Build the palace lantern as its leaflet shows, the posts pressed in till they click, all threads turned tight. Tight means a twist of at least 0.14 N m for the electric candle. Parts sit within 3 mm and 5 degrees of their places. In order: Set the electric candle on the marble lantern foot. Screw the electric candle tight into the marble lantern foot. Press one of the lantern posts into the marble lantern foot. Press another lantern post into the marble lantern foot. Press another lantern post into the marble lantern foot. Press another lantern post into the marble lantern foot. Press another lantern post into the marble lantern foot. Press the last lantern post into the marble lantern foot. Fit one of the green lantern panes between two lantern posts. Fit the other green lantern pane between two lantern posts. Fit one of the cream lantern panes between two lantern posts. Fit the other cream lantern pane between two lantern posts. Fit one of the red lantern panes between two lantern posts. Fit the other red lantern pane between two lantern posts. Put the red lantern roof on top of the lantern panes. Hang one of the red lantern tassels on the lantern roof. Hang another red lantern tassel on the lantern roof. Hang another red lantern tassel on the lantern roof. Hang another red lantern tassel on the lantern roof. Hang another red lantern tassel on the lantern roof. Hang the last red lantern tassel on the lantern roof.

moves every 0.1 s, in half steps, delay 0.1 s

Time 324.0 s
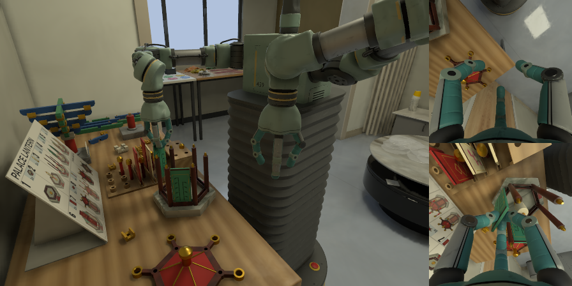C524 R451586434500600501590500457000t500490646i506505645m496505645e434524503 L533574378500600500596500527062t500539647i533480647m466481647e593490350

hold
hold
R506500500501504499500
R513502496501508499500
R521504493
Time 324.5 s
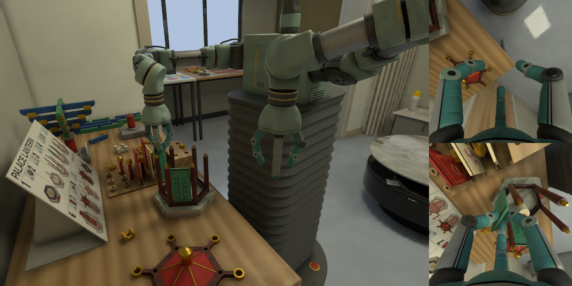C524 R451588434500600500589500455000t500490646i506505645m496505645e434526503 L533574378500600500596500527062t500539647i533480647m466481647e593490350

R523504491
R521504493
R517506494e503498486
R511510497e503506489
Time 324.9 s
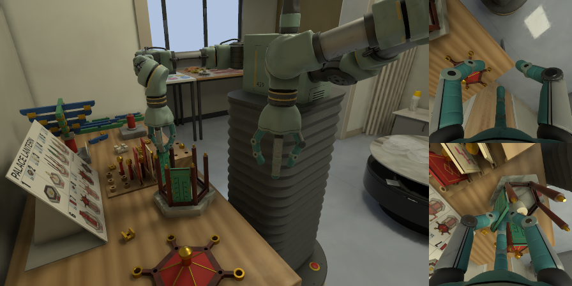C524 R454589433500600501588500452000t500490646i506505645m496505645e435527500 L533574378500600500596500527062t500539647i533480647m466481647e593490350

R506516500e501506493
R503520503
R501522501
R501520501
